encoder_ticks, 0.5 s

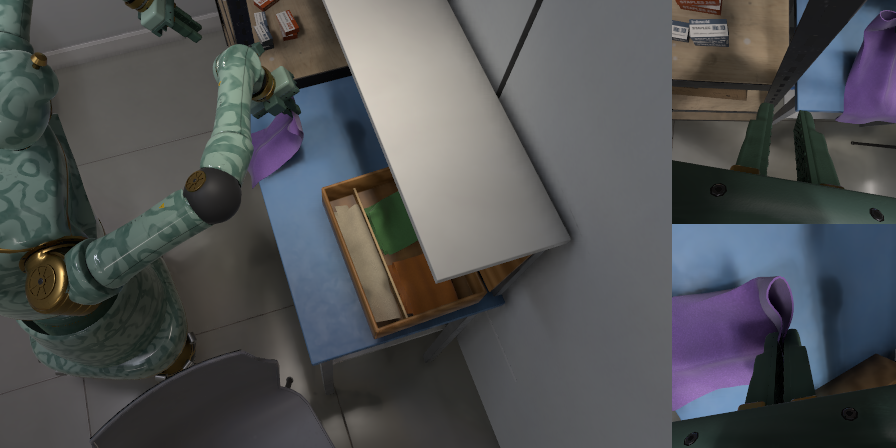R joints 134 8 -109 81 -117 86 -35, 671 -19 118, 47 -5 -88, 87 -11 47, 3. L joints 140 62 -93 127 -115 87 24, 546 208 202, 55 -24 -80, -34 -94 5, 19. Torso joints 128. Base. Camera 437 -703 1144, 18 35 -92, 89 -45 0
3575,2141,805,2968,715,3031,1649,3,3636,2758,994,3489,734,3035,2318,19,128,0,0,2048

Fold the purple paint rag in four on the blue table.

3563,2143,800,2946,702,3007,1635,0,3636,2758,994,3489,734,3035,2318,19,128,0,0,2048
